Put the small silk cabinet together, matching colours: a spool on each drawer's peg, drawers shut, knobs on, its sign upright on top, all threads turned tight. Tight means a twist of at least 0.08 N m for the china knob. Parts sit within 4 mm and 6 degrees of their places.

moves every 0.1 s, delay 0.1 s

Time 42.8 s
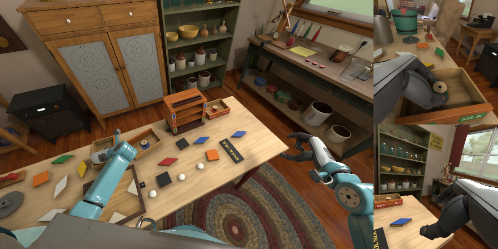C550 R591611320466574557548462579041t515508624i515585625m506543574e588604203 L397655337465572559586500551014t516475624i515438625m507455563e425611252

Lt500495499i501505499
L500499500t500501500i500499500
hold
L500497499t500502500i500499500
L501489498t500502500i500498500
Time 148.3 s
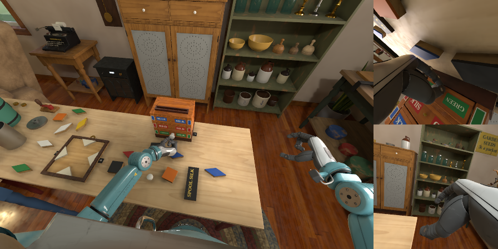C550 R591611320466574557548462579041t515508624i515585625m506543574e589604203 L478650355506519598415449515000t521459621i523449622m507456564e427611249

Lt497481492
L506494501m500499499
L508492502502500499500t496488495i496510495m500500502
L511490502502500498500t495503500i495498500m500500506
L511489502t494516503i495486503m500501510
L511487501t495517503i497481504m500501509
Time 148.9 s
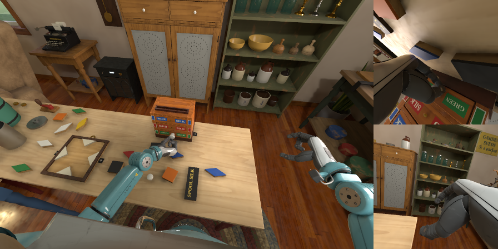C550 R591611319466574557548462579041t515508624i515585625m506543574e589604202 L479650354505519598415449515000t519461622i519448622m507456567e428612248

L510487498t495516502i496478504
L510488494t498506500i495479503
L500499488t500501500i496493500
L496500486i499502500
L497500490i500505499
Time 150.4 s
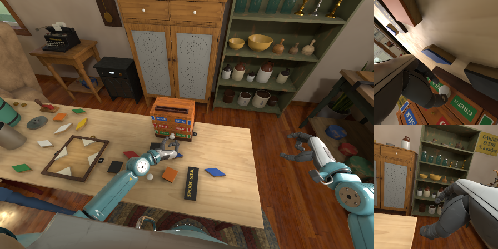C550 R591611320466574557548462579041t515508624i515585625m506543574e588604203 L479648350510518598407467516018t515476624i515430626m507457574e417609249

L501500507498501491500
L506499509498501492500e471477546
L505499509498500492500e472468556
L496502507498500494500e478468548
L493503503499500497500e488481525
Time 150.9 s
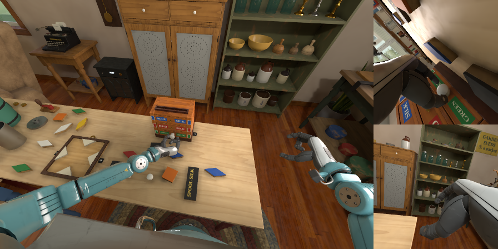C550 R591611320466574557548462579041t515508624i515585625m506543574e588604203 L480648354512520597403482516018t515476625i515430626m507457574e403596272

Le496494507
hold
hold
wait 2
L501500499
L501501499
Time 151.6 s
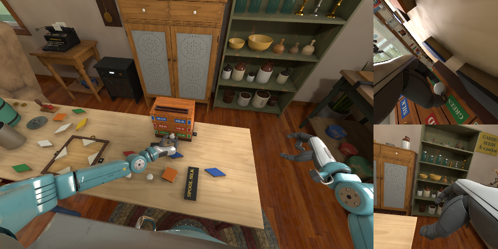C550 R591611320466574557548462579041t515508624i515585625m506543574e588604203 L479648354513520597403482516018t515476625i515430626m507457574e402595274

hold
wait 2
Lt500495500i500507500
hold
Lt500495500i500508499
Lt500499500i500504499
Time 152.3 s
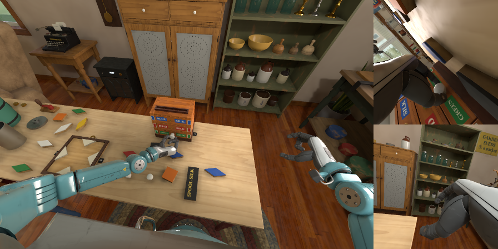C550 R591611320466574557548462579041t515508624i515585625m506543574e588604203 L479649354513520597403482516012t515473625i515435626m507457574e402595274

Lt500493498i501509497m500500499
Lt501487496i502514496m500500497
Lt502483495i503517495
Lm500500497
L500500500500500502500m500500497e501502497
L500500500501500507500t501483495m500500497e502505492
L500499501502500510500m500500497
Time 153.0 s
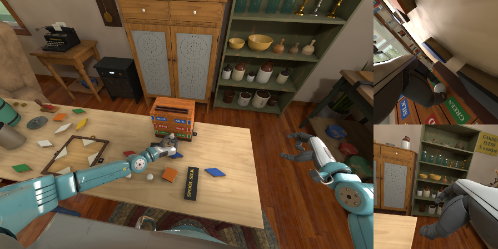C550 R591611320466574557548462579041t515508624i515585625m506543574e588604203 L479649354512520597404478516011t516472624i516437626m507456569e403596272

L502499501502500511500
L502499501502500513500t499486496i502514495m500500497
L501500501503500518500t498488497i501512496m500500497
L500500501504500523500t497486496i502513496m500500497
L500500501504500526500t496484495i502515495m500499497
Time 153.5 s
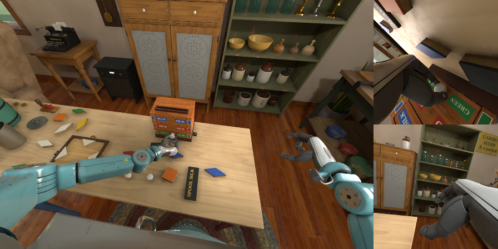C550 R591611320466574557548462579041t515508624i515585625m506543574e588604203 L480648354507518598414452515011t519473624i515437625m507456565e403588284

L499500501503499524500t496483495i503516495
L499500501502499515500
L499500501501500506500t495484495
hold
hold
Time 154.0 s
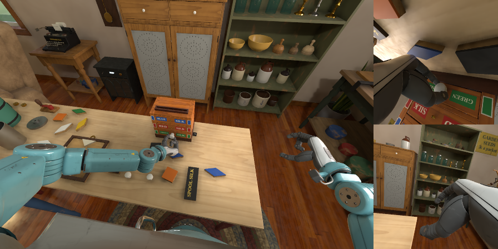C550 R591611320466574557548462579041t515508624i515585625m506543574e588604203 L480648354503516599426434513011t519472624i515437626m507455563e405584290

L499500502t496489497i502512497
L499500503500499501500t499497499i501504499
Lt500501500i500499500
L499500501t500502500i500499500
L499500498t500502500i500499500
L498500493t500503500i500499500
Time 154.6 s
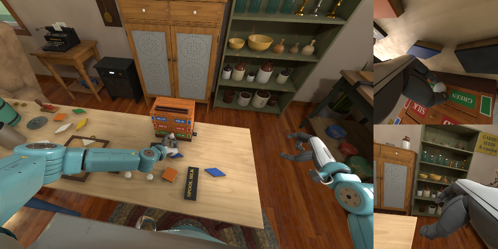C550 R591611320466574557548462579041t515508624i515585625m506543574e588604203 L479648354502516599427433512014t519474624i515434626m507455563e405584290

L498500488t500503500i500497499
L498500485t500501500
L498500490t499500500i500497500m500501502
Lt498500500m500501506
Lt497500500m500502507
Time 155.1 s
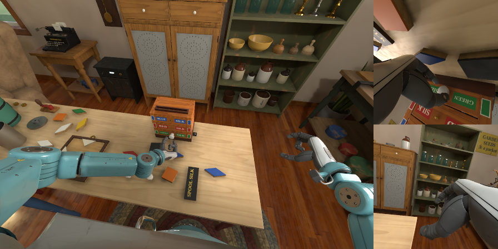C550 R591611320466574557548462579041t515508624i515585625m506543574e588604203 L478648350502516599427433512018t518476624i515430626m507456565e403584288

Lm499501507
L500500498t498503500i500498500m499500505
L498498488t499508500i500493500m500499504
L496494479498498498500t499513500i500487500
L494484475493493493500t499514500i500487500
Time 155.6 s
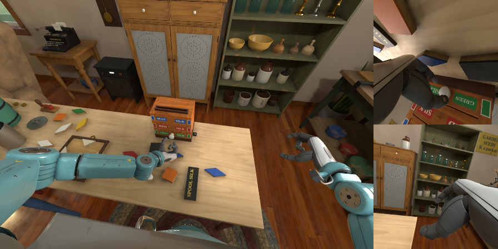C550 R591611320466574557548462579041t515508624i515585625m506543574e588604203 L477647345501517599426434512028t515483624i515423626m506457574e401584287

L493475478489488489500
L492477482485484486500t500505500
L492484485483481484500
L492489486483481484500
L492492487483481484500
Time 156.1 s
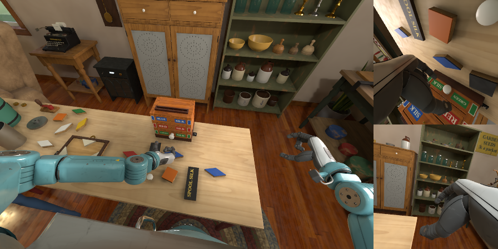C550 R591611320466574557548462579041t515508624i515585625m506543574e588604203 L473639335482544588410457503042t515492624i515414626m507457574e394581283

L491494488483481484500
L491496487483481483500
L490497487483481484500
L490498487482481484500e489492495
L490498488482481484500
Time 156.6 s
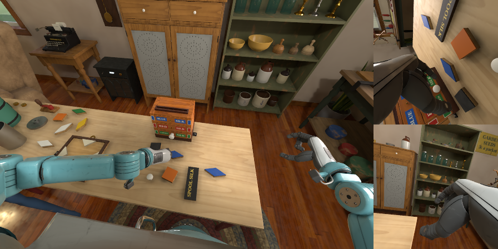C550 R591611320466574557548462579041t515508624i515585625m506543574e588604203 L467638327473576560404482479042t515492624i515414626m507457574e389578280

L490497489483481484500
L489498488483481484500
L488500488483482484500
L488501488483482483500
L488502488482481483500
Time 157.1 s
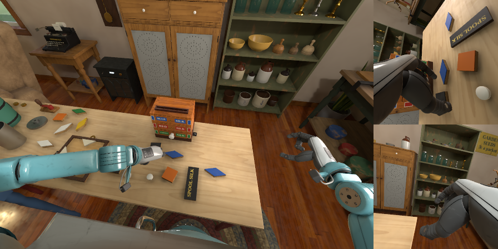C550 R591611320466574557548462579041t515508624i515585625m506543574e588604203 L462638319485596525413499450042t515492624i515414626m507457574e381573274

L488503487482481484500
L488505488483482485500
L489507489485483485500
L490509490486485487500
L492511492489488490500
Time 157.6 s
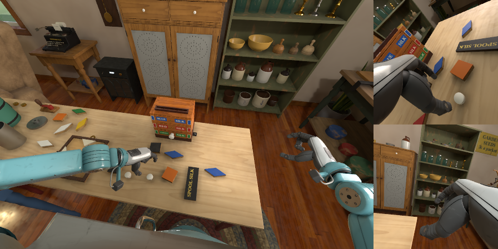C550 R591611320466574557548462579041t515508624i515585625m506543574e588604203 L457641312509599494434502425042t515492624i515414626m507457574e375568267

L494511494492492493500
L497507497496496496500
L499502499
hold
hold
hold
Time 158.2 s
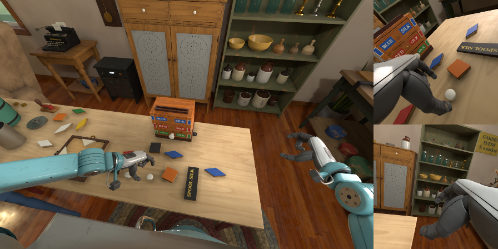C550 R591611320466574557548462579041t515508624i515585625m506543574e588604203 L456644310517598488440500420042t515492624i515414626m507457574e374567266

hold
hold
L499500501
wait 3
L501506499t500494500i500503500
L502512498
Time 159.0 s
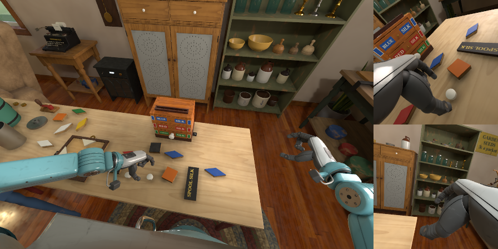C550 R591611320466574557548462579041t515508624i515585625m506543574e588604203 L456644310517598488440500420041t515491624i515415626m507457574e374568266

L503517496
L504519496t500496500i500503500
L503518497i500504500
L502515498t500497500i500504500
L502511499t500497500i500505500
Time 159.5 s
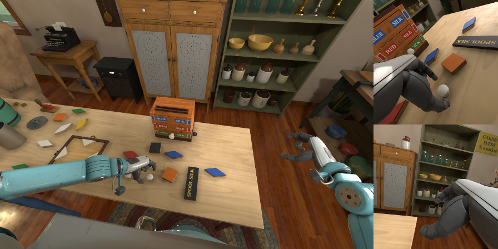C550 R591611320466574557548462579041t515508624i515585625m506543574e588604203 L457653308517598488440500420031t515485624i515420626m507457574e377574265

L502509499t500496500i500505500
L501505499t500496500i500506500
Lt500496500i500507500
Lt500496500i500507500
L500500500t500496500i500507500
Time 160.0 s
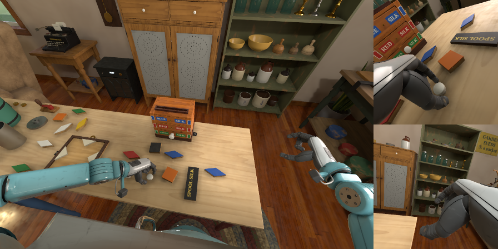C550 R591611320466574557548462579041t515508624i515585625m506543574e588604203 L458656308517598488440500420021t515479624i515430626m507457574e378575265

Lt500496500i500507500
Lt500496500i500507500
Lt500496500i500507500
Lt500495500i501508500
Lt500497499i501505498
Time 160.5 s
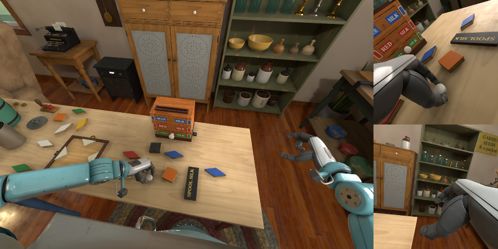C550 R591611320466574557548462579041t515508624i515585625m506543574e588604203 L458656308517598488440500420014t515475625i515438627m507457574e378575265

Lt500493498i501508497m500500498
L500499500t501488497i502511496m500500497
L500488501m500500497
L500478503502501501500t501487497m500500497
L502476509509506504500i501511496m500500497
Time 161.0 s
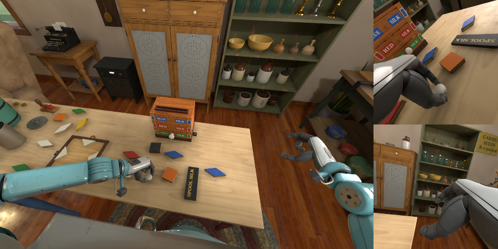C550 R591611320466574557548462579041t515508624i515585625m506543574e588604203 L458651308516598489440501420012t515475624i516439626m507456571e377573265

L503482516517510508500m500500497
L504491522522513510500t501489498m500500497
L504498523523515510500e507507505
L504501523524516511500i502511497m500500497
L506500522524516512500
